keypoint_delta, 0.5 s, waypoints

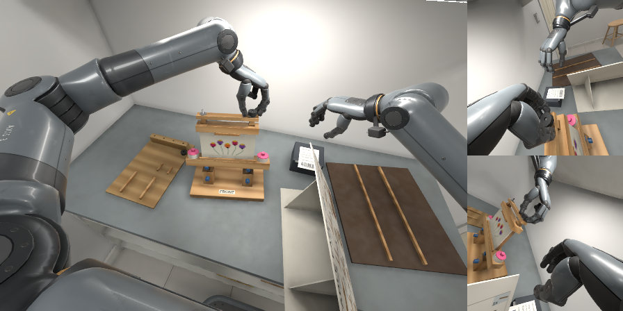R 259 387 443, -16 97 21, -57 -26 78, 34, tips 17 22 123, 26 72 125, 6 73 125, -15 72 121. L 54 359 487, -2 98 -18, -94 -8 -33, 27, tips 17 -26 123, 26 -70 125, 6 -68 124, -14 -43 56. Base. Head 17 49. Camera 684, 0 76 66, 100 0 0

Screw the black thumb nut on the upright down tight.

R500499499502502497497500504t500499500i500500500m500500500r500500500 L503499499539495474465503522t500496500i499505500m500503500r500502511 B500500500
